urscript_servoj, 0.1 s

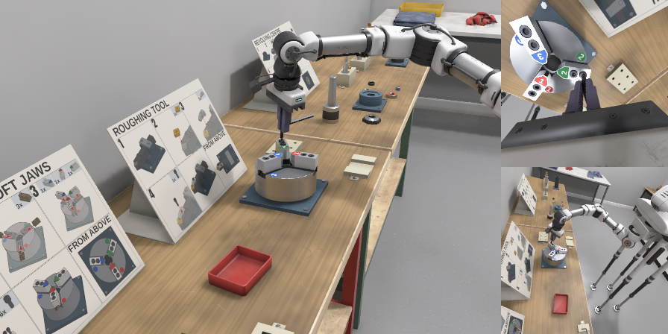R joints 42 106 -93 81 -84 91 -18, 846 -40 170, 9 -15 -98, 82 -54 16, 8. Torso joints 626. Base. Camera 378 1203 688, 37 -82 -43, -91 -41 -1
servoj([0.7295, 1.8416, -1.6191, 1.4082, -1.4689, 1.5864, -0.3102])
rq_move(237)
set_torso([0.626])
set_base([0.000, 0.000, 0.0000])

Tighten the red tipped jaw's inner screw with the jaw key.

servoj([0.7315, 1.8338, -1.6254, 1.4129, -1.4756, 1.5780, -0.3083])
rq_move(255)
set_base([0.000, 0.000, 0.0001])
